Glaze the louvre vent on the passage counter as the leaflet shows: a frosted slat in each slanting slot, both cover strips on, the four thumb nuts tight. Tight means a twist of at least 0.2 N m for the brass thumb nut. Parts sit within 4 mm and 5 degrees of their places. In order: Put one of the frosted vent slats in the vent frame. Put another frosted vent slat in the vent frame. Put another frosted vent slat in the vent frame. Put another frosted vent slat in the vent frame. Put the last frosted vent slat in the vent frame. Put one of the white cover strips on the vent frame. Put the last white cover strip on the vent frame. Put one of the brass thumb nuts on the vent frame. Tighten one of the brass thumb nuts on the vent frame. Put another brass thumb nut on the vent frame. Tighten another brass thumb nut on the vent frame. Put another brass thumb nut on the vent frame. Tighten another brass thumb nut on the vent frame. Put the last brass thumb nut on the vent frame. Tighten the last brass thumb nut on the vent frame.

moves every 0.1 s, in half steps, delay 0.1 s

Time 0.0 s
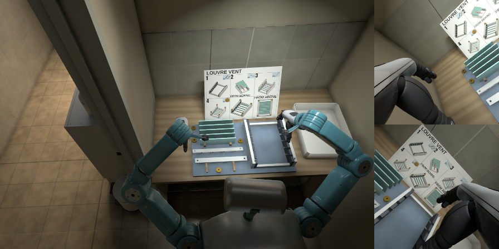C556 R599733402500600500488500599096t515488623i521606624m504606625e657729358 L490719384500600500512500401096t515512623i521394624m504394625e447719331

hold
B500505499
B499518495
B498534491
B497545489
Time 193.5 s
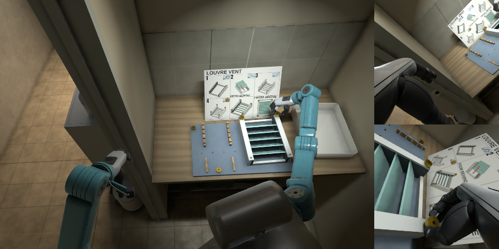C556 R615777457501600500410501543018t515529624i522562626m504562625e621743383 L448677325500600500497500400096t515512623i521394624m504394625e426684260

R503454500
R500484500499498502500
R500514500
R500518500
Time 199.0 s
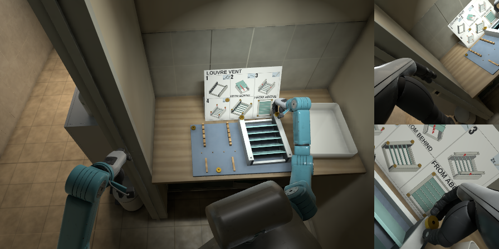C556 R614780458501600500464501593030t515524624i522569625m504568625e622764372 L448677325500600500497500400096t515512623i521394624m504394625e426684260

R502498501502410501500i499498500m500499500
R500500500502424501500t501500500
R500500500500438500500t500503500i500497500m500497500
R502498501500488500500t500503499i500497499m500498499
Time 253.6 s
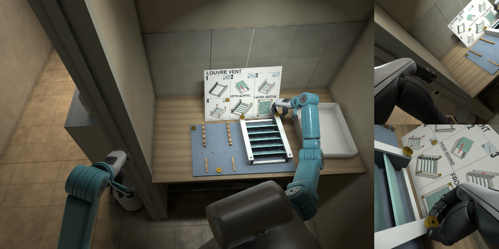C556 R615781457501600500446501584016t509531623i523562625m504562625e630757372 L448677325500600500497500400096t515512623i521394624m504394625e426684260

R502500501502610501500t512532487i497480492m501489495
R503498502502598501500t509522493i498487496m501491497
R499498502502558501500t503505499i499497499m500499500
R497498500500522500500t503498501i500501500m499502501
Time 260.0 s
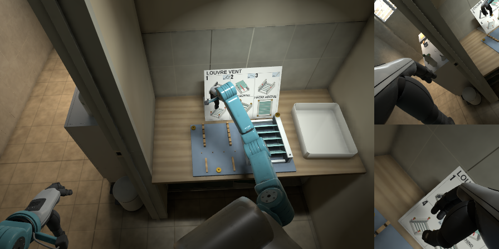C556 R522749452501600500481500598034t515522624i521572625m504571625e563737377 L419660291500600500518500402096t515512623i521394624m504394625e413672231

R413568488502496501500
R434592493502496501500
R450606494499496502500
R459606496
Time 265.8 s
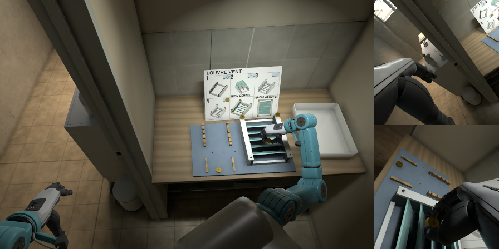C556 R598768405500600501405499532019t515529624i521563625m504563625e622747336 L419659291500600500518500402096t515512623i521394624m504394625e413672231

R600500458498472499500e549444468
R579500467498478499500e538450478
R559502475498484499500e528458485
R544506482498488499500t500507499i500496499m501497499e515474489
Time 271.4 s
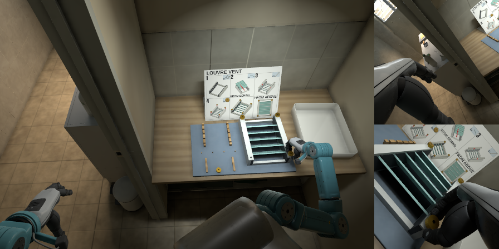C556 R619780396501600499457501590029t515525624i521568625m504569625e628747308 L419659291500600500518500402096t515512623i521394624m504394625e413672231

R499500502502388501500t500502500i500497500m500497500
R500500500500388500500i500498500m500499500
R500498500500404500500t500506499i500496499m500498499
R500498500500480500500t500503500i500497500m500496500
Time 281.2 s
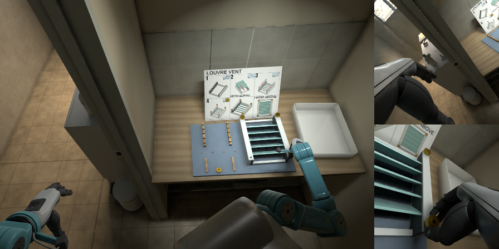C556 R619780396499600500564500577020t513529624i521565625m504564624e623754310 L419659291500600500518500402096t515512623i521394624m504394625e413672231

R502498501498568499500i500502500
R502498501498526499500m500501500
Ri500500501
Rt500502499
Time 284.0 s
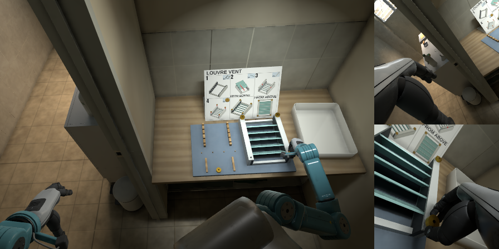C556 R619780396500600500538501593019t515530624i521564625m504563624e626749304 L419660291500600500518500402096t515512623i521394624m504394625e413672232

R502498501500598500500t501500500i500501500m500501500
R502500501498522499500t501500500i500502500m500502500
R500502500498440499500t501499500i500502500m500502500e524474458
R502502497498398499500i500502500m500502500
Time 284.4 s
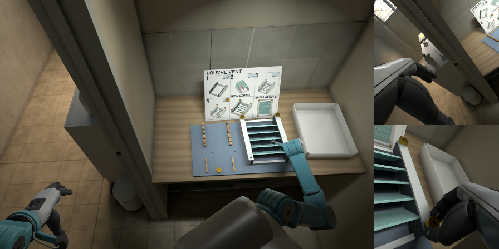C556 R619780397500600500570500572023t515528624i521566625m504564625e621756313 L419660291500600500518500402096t515512623i521394624m504394625e413672232

R502500497500388500500t500499499i500501500
R500500500500386500500
R502500501500388500500m500501500
R503500500502388501500t500499500m500502500e525456520
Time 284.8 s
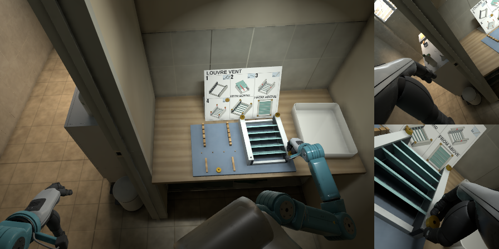C556 R619781396501600499486501599025t515527624i521567625m504566625e631742302 L419660291500600500518500402096t515512623i521394624m504394625e413672232

R504500501500388503500e507490549
R502500501500388503500i500501500
R499498502500388503500t500501501i500499501m500498501
R500498500500388500500t500501500i500500501m501500500
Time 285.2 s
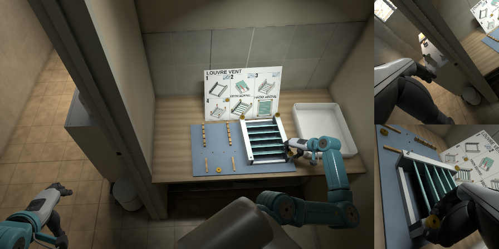C556 R619780396500600500418500558026t515526624i521567625m504568625e632739315 L419660291500600500518500402096t515512623i521394624m504394625e413672232

R500498500500402500500t501505499i500497499m501498499
R499498502500478500500t500503500i500497500m500497500
R500500500498562499500t500503500i500497499m500498500
R501500498498604499500t500507499i500495499m500498500
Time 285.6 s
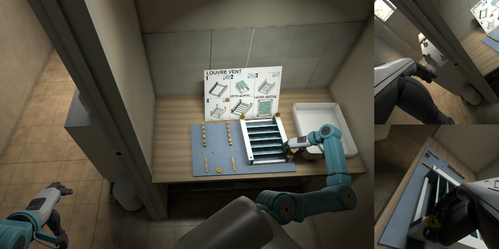C556 R619780396500600500409500542023t515528624i521565625m504565625e632737320 L419660291500600500518500402096t515512623i521394624m504394625e413672232

R500500500500612500500t502511497i500493498m500497499
R499500502502612501500
R499500502502612501500t502510497i499493498m500497499e485526438
R499500502500612500500i499493498
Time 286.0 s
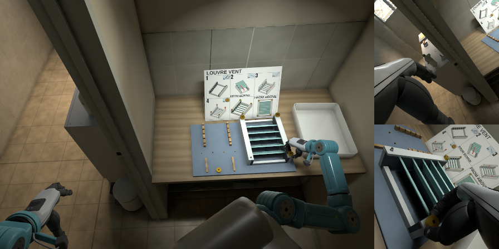C556 R619780396500600499468501595019t515530624i522564625m504563625e631743304 L419659291500600500518500402096t515512623i521394624m504394625e413672232

R499500502500612500500e471546489
R499500502502612501500
R500500503500612500500t502508499i500495499m500499500
R502500501500612500500t501503500i500498500
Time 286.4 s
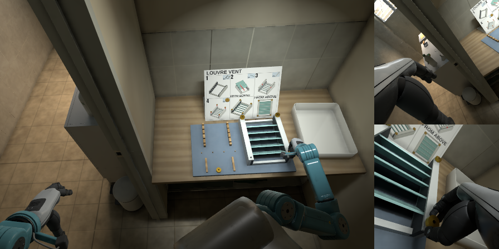C556 R619780396499600500547500588019t514529624i521564625m504563624e624753306 L419659291500600500518500402096t515512623i521394624m504394625e413672231

R502500501498606499500t501500500i500501500m500501500
R502500501498568499500t501499500i500502500
R502500501498526499500
R501500498i500501500
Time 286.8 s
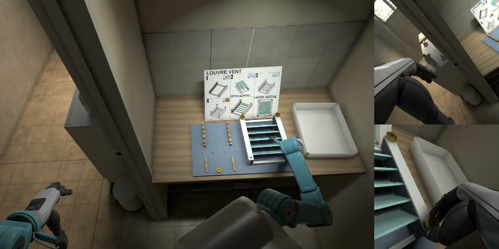C556 R619780397500600501584500554023t515527624i521565625m504564625e619758317 L419660291500600500518500402096t515512623i521394624m504394625e413672231

Rt500501499
R500502500498492499500t500500499i500501500m500502500
R500502500498454499500t500499499
R500502500500414500500m500502500e534468434
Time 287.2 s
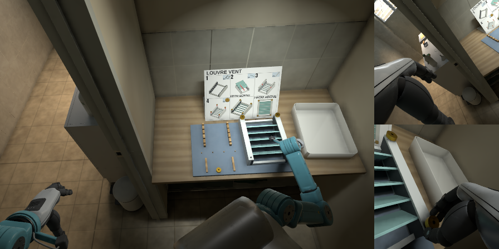C556 R619780397500600500576500565024t515527624i521566625m504565625e620757314 L419660291500600500518500402096t515512623i521394624m504394625e413672231

R500500497500392500500i500501500
R501500498500388500500
R501500498500388503500m500502500
R501498498500388503500t500499501i500501500e533446491
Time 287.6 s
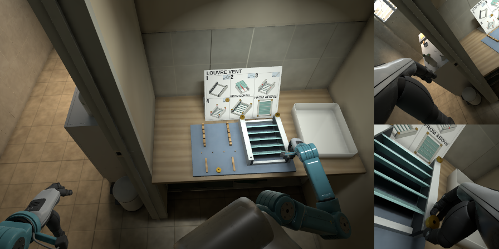C556 R619781396500600499506501600026t515526623i521567625m504566625e629746302 L419660291500600500518500402096t515512623i521394624m504394625e413672231

R502498501502388501500i500502500
R502498501502388501500t500499501m500501501
R502498501502388501500
R502498501502388501500t500502500i500498500m500498500
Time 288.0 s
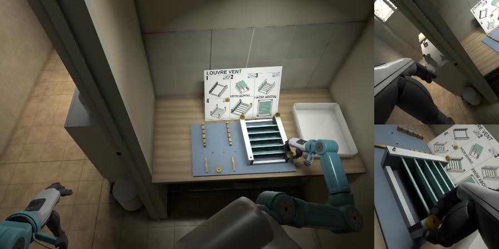C556 R619781396501600500431501573029t515525624i522569625m504568625e633738310 L419659291500600500518500402096t515512623i521394624m504394625e413672232

R499500502502388501500t500503500i500499500m500499500
R499500502500404500500t501507498i499496499m500498499
R500500500500478500500t500503500i500497500m500497500
R500500500498560499500i500499500m500499500
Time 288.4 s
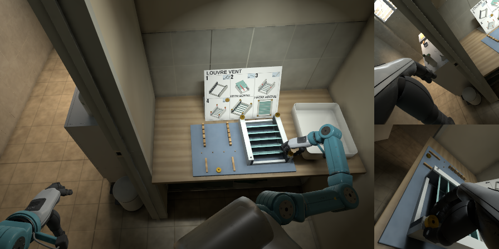C556 R619781397500600501403500526024t516528624i521566625m504566625e633734324 L419660291500600500518500402096t515512623i521394624m504394625e413672232

R500500497498604499500t500506499i500498500m500499500
R498500499500612500500t501510497i499495498m500498499e487546410
R499500502500612500500t501510497
R499500502502612501500t501510497i500494498m500497499e480536442
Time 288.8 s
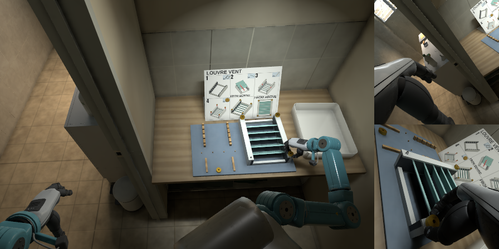C556 R619781396501600499449501586020t515530624i521565624m504564624e631742307 L419660291500600500518500402096t515512623i521394624m504394625e413672232

R499498502502612501500i500495499
R499498502502612501500e470546491
R500500503500612500500
R500500503500612500500t502507499i500496500
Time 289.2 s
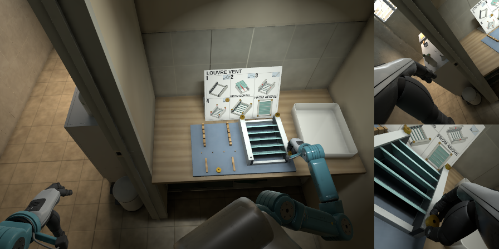C556 R619781396500600499528501596019t514530623i521564625m504564624e625751304 L419659291500600500518500402096t515512623i521394624m504394625e413672232

R500498503500612500500t501502500i500499500m500499500
R500498503501598498500t501500500i500501500m500501500
R500500503500522497500t500499500
R500502500498440499500i500503500m500502500
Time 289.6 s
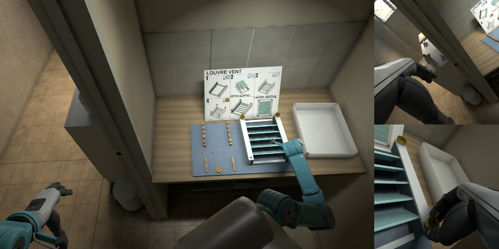C556 R619780397500600501577499563022t513528624i521565625m504564624e620757313 L419660291500600500518500402096t515512623i521394624m504394625e413672232

R502502497497398500500i500501500
R502502497498388499500t500500499
R501500498500386500500
R501500498500388500500
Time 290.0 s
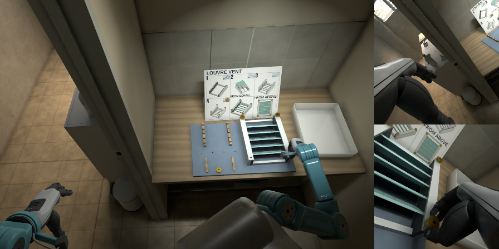C556 R619781396501600499517500599024t514527624i521566625m504566624e626751304 L419659291500600500518500402096t515512623i521394624m504394625e413672231

R503500500502388501500
R502500501500388503500e520466548
R502500501500388503500t500499500i500501500m500502500
R500498503499386502500t501500501i500499501m500500501
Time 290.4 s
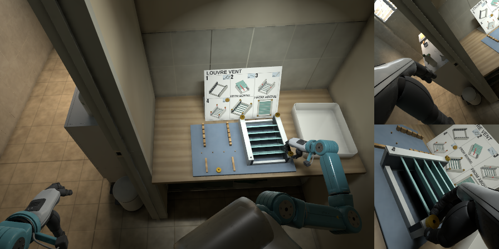C556 R619781396500600500440500580024t514527623i521566625m504566624e632740307 L419659291500600500518500402096t515512623i521394624m504394625e413672231

R500498500500386500500t501500501i500500501m500500501
R500498500500402500500t501504500i499497500m500498500
R500500500500480500500t501503501i500498500m500497500
R500500500498562499500t501502500i500497499m500499500
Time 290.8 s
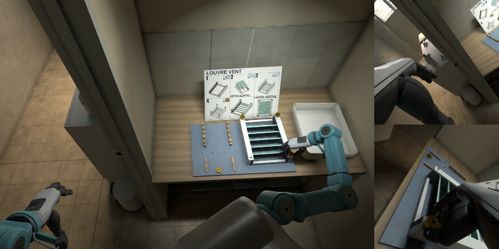C556 R619780397500600500402500521023t515528624i521565626m504566625e633735325 L419660291500600500518500402096t515512623i521394624m504394625e413672231

R500500497498604499500t500507499i500495499m500498500
R498500499500612500500t501511497i499492498m500498499e493534409
R499500502502612501500t501510497e482542421
R500500503502612501500t501510497i499492498m500496499
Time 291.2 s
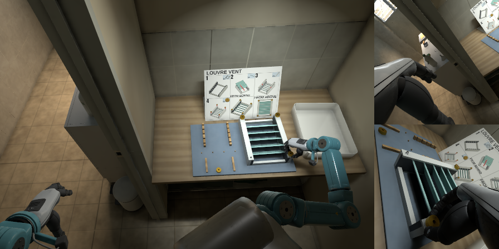C556 R619781396501600499449501586019t515530624i521564625m504564625e631742307 L419660291500600500518500402096t515512623i521394624m504394625e413672231

R500500503502612501500t501508498i500493498m500497499e474540464
R502500501502612501500
R502500501500612500500i500494499m500499500
R502500501500612500500t502507499i499495499
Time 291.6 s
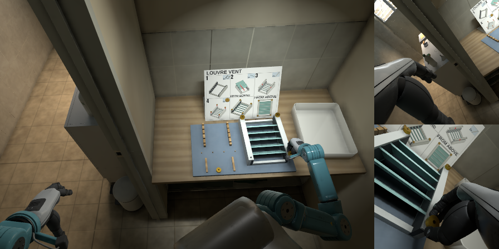C556 R619781396500600500528501596019t514529624i522563625m504563625e625751304 L419659291500600500518500402096t515512623i521394624m504394625e413672231

R502500501500612500500t502506499e474534565
R502500501500606500500t502505499i499496499m500499500
R502498501498568499500t502503499i500497499
R502498501498526499500t501502499i500498499m501500500
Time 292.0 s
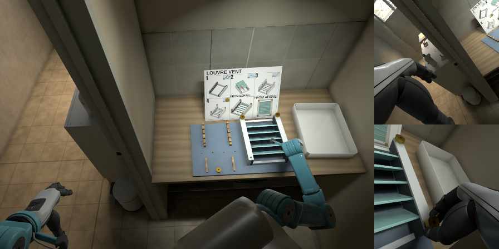C556 R619780397499600501581500558020t514529624i521563626m504563625e620757314 L419660291500600500518500402096t515512623i521394624m504394625e413672232

hold
Rt501502500i499499500
Rt501505499i499498499
Rt502508498i499496499m500499499
R501500498500476500500t501504499i500498499
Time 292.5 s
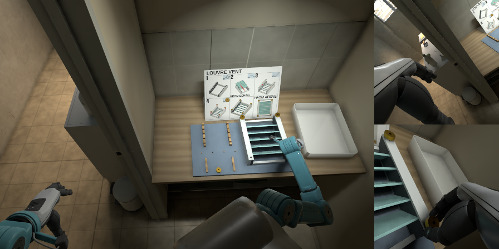C556 R619780397500600500584500554021t515528624i521563625m505564625e619757317 L419660291500600500518500402096t515512623i521394624m504394625e413672232

R500502500500432500500t500499500i501500500m500500501
R498500499500400500500t499498500i501501500m500501500e536460428
R500500497500388500500t499498500i500502500m500502500
R501500498500388500500t499497500i500503500m500503500
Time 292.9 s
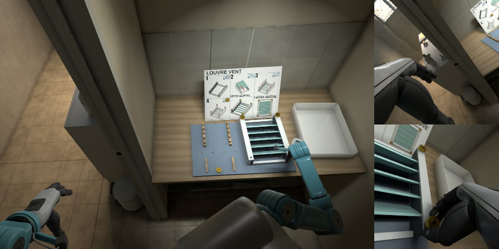C556 R619781397500600499546501589023t515527624i522564625m504564626e624753308 L419659291500600500518500402096t515512623i521394624m504394625e413672232

R501500498502388501500t500497500i500503500m500504500
R500500500502388501500t500499500i500503500e531448505
R502498501502388501500m500503500e516474533
R502498501500388503500m500501500e502498560
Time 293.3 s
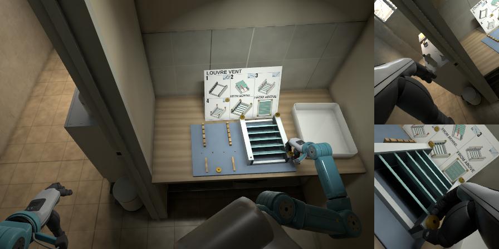C556 R619781396501600499466501594029t515524624i522568625m504568625e631741303 L419660291500600500518500402096t515512623i521394624m504394625e413672231

R500498500500388503500
R499500502502388501500t500501500
R500500500500388500500t501505499i500497499m500498499
R500500500500436500500t500502500i500498500m500498500
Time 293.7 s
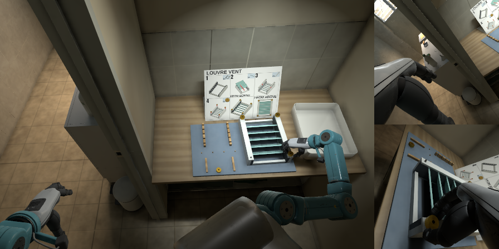C556 R619781396500600500405500530028t515526624i521568625m504569625e632737323 L419659291500600500518500402096t515512623i521394624m504394625e413672231

R499500502500524500500i499500500m500499500
R500500500498588499500t500504499i500499500m500499500
R501500498498610499500t501509498i500496499m500498499
R500500500500612500500t501511498i500493499m500496499
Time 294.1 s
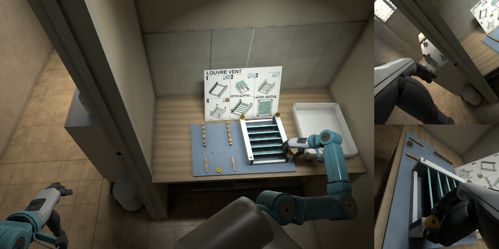C556 R619781396501600499426501567023t515528624i521566625m504567625e632740313 L419659291500600500518500402096t515512623i521394624m504394625e413672231

R498500499502612501500t501510498
R497500500502612501500
R499500502502612501500t502510498i499493499m500498500
R498500503502612501500i499493498e468550504
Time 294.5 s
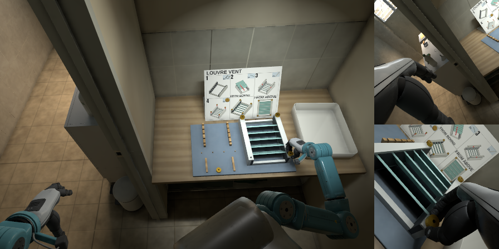C556 R619781396500600499498501600020t514530624i521565625m504564624e629745302 L419659291500600500518500402096t515512623i521394624m504394625e413672231

R499500504500612500500m500497500
R500500503500612500500t502505499i500497499m500499500
R500500503500612500500t500501500i500501500m500501500
R500500503500564500500t500500499
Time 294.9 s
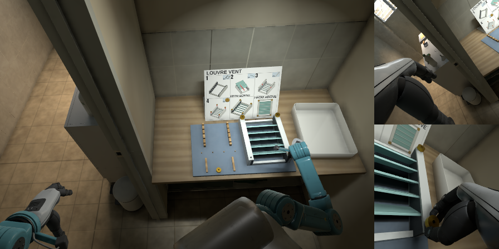C556 R619781396499600500564500577020t513529624i521564625m504563625e623754308 L419659291500600500518500402096t515512623i521394624m504394625e413672231

R500500500498478499500t501500499i500502500m500502499
R501502498497412498500t501499499i500503500m500502499
R502502497498390499500m500503500
R501500498500388500500t500499500i500502500
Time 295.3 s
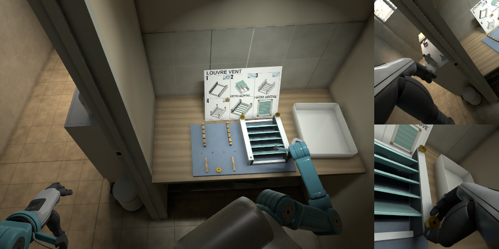C556 R619781396500600499536500593025t514527623i521567625m504566624e625751305 L419659291500600500518500402096t515512623i521394624m504394625e413672231

R500500500502388501500
R503500500500386503500i500501500
R503500500500388503500
R502498501502388501500t500499500m500501500
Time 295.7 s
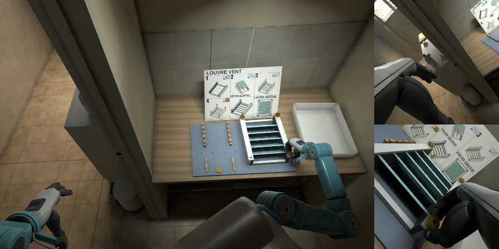C556 R619781396500600499457501590027t514526624i521568625m504567625e632740305 L419659291500600500518500402096t515512623i521394624m504394625e413672231

R502498501502388501500t501499501
R500498503500388500500m500501501
R499500502500388500500t501503500i500498500m500499500
R500500500500436500500t501502500i500499500m500499500
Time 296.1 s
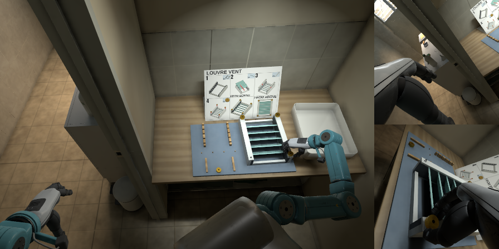C556 R619781396500600501405500530028t515526624i521568625m504568625e633734323 L419659291500600500518500402096t515512623i521394624m504394625e413672231

R500500500500524500500t500504500i500496500m500496500
R500500497498588499500t500502500i500499500m499500500
R500498497497610500500t501506499i500497500m500499500e493542409
R500500500499612502500t501510497i500496498m500499499e483546420
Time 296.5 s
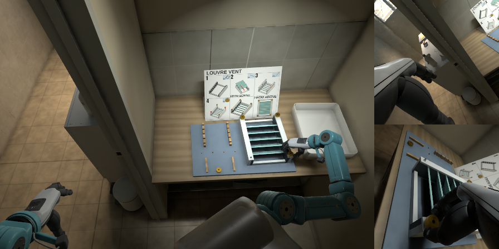C556 R619781396500600499426501567023t515528624i521566625m504567625e633739313 L419659291500600500518500402096t515512623i521394624m504394625e413672231

R499500502502612501500t501510497i500495498
R499500502502612501500t501511497i500494498m500496499e479534449
R499498502502612501500t502510498
R498498503500612500500m500498500e468550504
